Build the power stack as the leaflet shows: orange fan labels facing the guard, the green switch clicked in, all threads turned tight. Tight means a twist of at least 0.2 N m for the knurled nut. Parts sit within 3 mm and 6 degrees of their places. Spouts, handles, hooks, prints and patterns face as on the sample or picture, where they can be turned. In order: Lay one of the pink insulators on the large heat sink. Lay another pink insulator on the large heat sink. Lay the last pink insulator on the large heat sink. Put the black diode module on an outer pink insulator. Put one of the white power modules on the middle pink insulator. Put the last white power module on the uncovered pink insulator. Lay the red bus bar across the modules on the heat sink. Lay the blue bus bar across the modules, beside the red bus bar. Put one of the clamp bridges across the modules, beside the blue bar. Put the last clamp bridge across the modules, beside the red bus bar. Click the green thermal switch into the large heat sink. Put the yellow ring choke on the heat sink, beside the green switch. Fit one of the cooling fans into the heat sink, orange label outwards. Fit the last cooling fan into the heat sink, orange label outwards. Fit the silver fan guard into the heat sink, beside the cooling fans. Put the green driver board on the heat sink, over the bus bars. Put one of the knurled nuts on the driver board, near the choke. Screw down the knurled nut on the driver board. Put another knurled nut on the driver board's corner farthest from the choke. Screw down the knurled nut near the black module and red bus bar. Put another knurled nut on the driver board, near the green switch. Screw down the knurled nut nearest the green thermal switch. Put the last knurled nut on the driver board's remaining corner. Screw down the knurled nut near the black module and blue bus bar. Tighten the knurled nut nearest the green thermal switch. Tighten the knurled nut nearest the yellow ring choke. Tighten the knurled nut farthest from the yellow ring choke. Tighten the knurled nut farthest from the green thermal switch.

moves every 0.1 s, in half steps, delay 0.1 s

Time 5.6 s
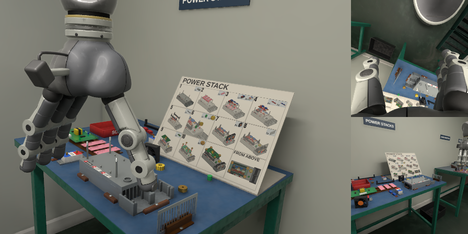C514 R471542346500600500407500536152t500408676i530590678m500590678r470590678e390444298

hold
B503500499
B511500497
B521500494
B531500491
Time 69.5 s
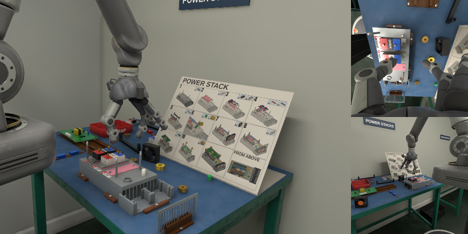C514 R467564457500600500572500570066t500454676i530625657m500544678r470625657e428421403

R480490528498500498500
R465496551m500501500
R453500581496502496500
R446500603494502496500
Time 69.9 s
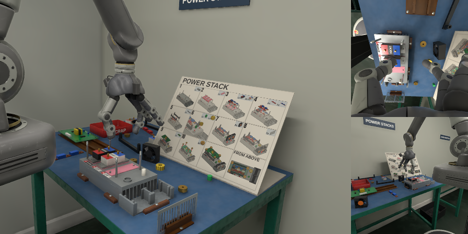C514 R461562465501600499572500569067t500454676i530625657m500544678r470625657e427422408

R452500611494502496500
R464502609496502496500
R482502606496500494500
R500500602496500494500
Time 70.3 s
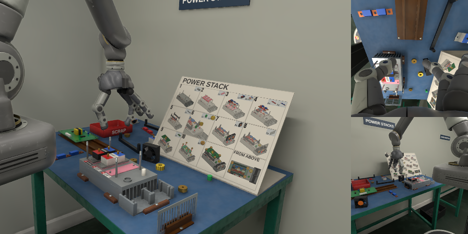C514 R452563489505600494573501568068t500453676i530625657m500545678r470625657e425430425

R518500598496502496500
R534500593496502496500
R555500587496502494500
R571500583496502494500
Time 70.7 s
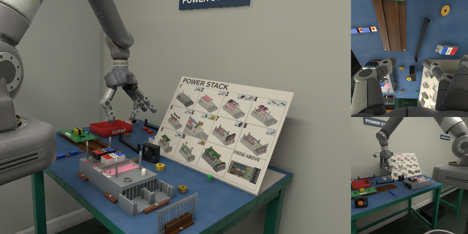C514 R457563511508599489574501567068t500453676i530625657m500545678r470625657e428442441

R587500578496500494500
R597502572496500494500
R593508560498502496500
R579520543500502496500
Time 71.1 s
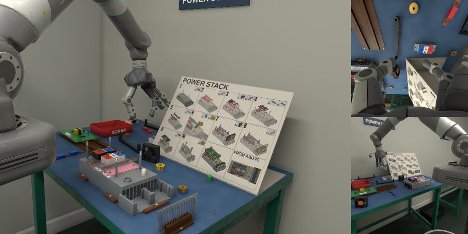C514 R476563528512598485575501566068t500453676i530625657m500545678r470625657e436460454

R552538525500500496500
R524554512
R508560504
R502556500
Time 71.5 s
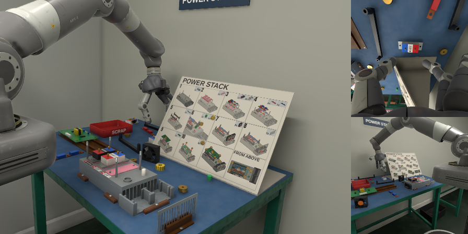C514 R486573533513598484575501566068t500453676i530625657m500545678r470625657e440471459

R500538500
R498518500
R498504500
hold
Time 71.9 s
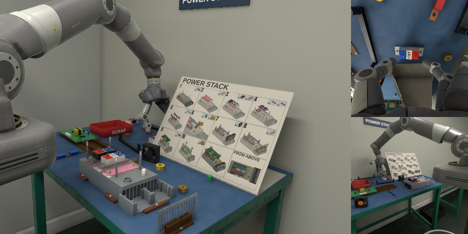C514 R486580533514598484575500566068t500453676i530625657m500545678r470625657e441473460

R500500500
hold
hold
R500502502
R498508502
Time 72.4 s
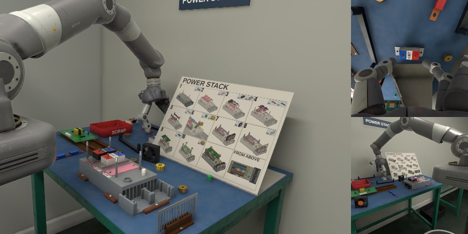C514 R486580533514598484575500566068t500453676i530625657m500545678r470625657e441473461

R498518500
R500528500
R500532500
R500530500
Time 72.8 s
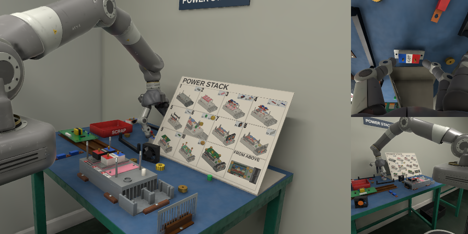C514 R486586533514598484575500566068t500453676i530625657m500545678r470625657e441476462

R500520500
R500512498
hold
hold
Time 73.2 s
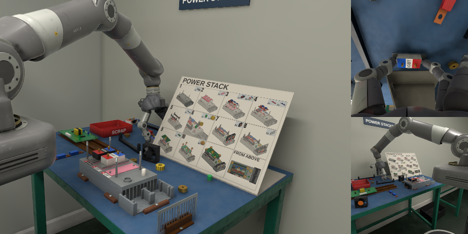C514 R486589533514598484575500566068t500453676i530625657m500545678r470625657e441477462

hold
Rt500505500m500492500
Rm500490500
Rt500505500m500495500
Rt500505500m500500501
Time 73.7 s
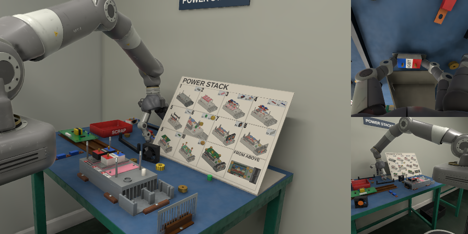C514 R486589533514598484575500566059t500457676i530625657m500539678r470625657e441477462

Rt500503500i500499501m500495499r500499501
Rt500508499i500495504m500485497r500494505
Rt500513497i500493506m500476494r500493506
Rt500514497i500493506m500476494r500492506
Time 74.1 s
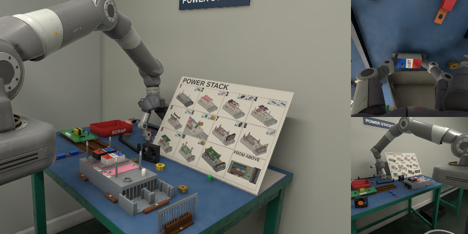C514 R486589533514598484575500566056t500458676i530622659m500538678r470622659e441477462

Rt500516497i500492506m500476494r500492506
Ri500492506r500492506
Ri500492506r500492505
Ri500492505r500492505
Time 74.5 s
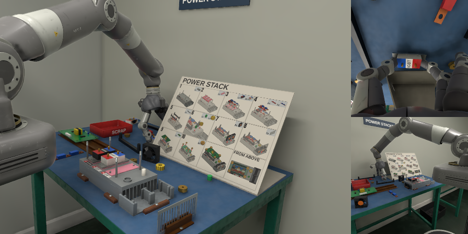C514 R486589533514598484575500566055t500459676i530613666m500537678r470612667e441477462

Ri500492505r500492505
R500496500i500493504r500492505
R498488502i500493504r500492505
R494486502i500494503r500492504
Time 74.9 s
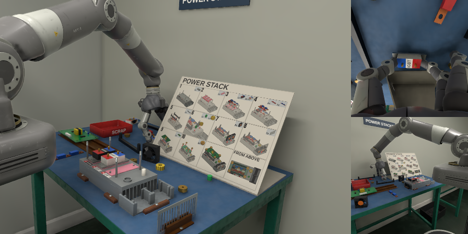C514 R486588533514598484575500566055t500459676i530604672m500537678r470603673e441477462

R490492504
R490500504i500496502
R494508502i500496502r500498501
R498510500t500508499i500498501m500488498r500499500
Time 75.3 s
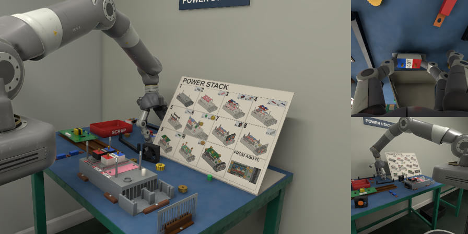C514 R484587534514598484575500566055t500459676i530598675m500537678r470596676e440477462

Rt500499500i500502499m500499500r500501500
Rt500498500m500501500
Rt500497500m500502500
Rt500497500m500503500
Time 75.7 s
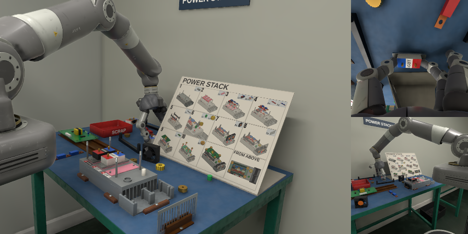C514 R484589534514598484575500566060t500456676i530599674m500539678r470597676e440477463

Rt500496500i500508496m500505500r500508496
Rt500497500i500516490r500515491
Rt500499500i500516490r500516490
Ri500513490r500514490
Ri500511491r500514490
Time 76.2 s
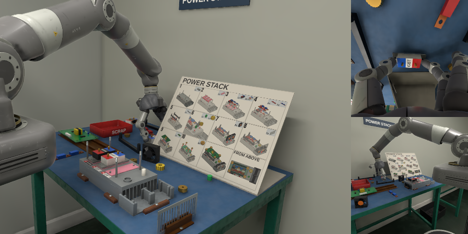C514 R484588534514598484575500566067t500453676i530615665m500544678r470611667e440477463

Ri500508493r500511492
Rr500507494
hold
Rr500502498
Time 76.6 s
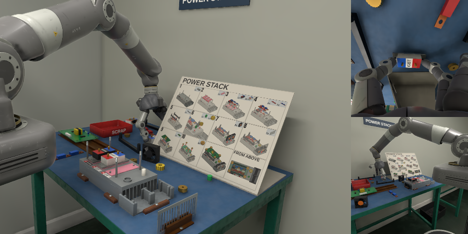C514 R484589534514598484575500566067t500453676i530623658m500544678r470622659e440477463

Ri500501499r500505496
R500496500
R500490500r500503497
R500474500
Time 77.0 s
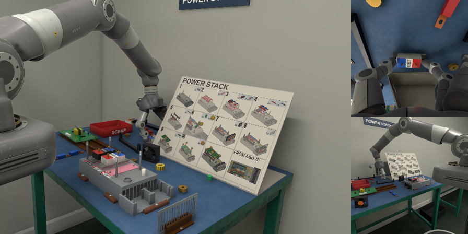C514 R484588534514598484575500566067t500453676i530624657m500544678r470625657e440477462

R500450500500498500500
R500430500498490500500t500499500m500501500
R500418498496480502500
R500414500494466506500
